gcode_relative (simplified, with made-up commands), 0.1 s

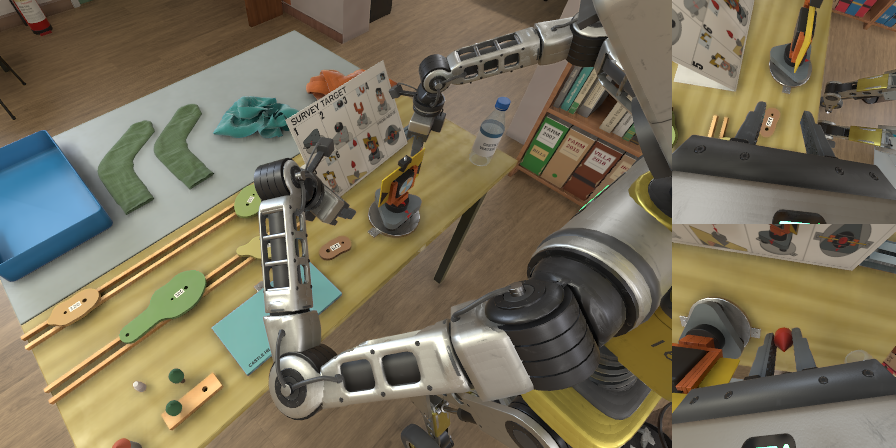R 509 -125 115, 1 0 -100, 48 -88 0, 23. L 440 181 185, 5 -61 -79, -100 -8 0, 48. Base. Camera 70 479 774, 46 -36 -81, -61 -79 0

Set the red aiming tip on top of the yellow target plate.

T1 G91 G1 X-2.2 Y3.5 Z23.3 A0.1 B-0.1 C2.0 S0.0
